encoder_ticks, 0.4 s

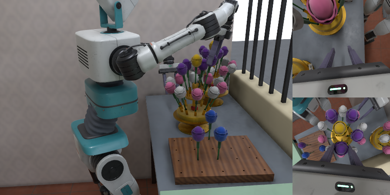R joints 113 14 -104 51 -53 101 95, 534 -94 377, -19 17 -97, 83 56 -6, 53. L joints 68 47 -73 88 98 -80 -69, 479 179 142, -11 -40 -91, -96 27 -1, 54. Torso joints 376. Base. Camera -320 -1118 704, 41 84 -36, 89 -45 -3
3337,2205,868,2626,1446,3198,3127,53,2820,2586,1220,3052,3163,1133,1264,54,376,0,0,2048

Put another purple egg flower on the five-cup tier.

3330,2212,866,2641,1442,3186,3131,49,2821,2585,1220,3052,3163,1132,1264,54,376,0,0,2048
